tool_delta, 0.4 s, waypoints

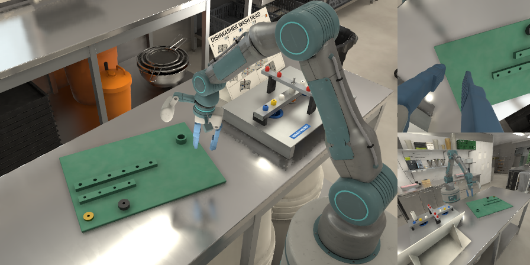R 4 898 1016, -12 99 2, -98 -12 12, 39. Base. Camera 1041, 0 64 77, 100 -1 0

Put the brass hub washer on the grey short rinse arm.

R556578532498498519500 B500500500
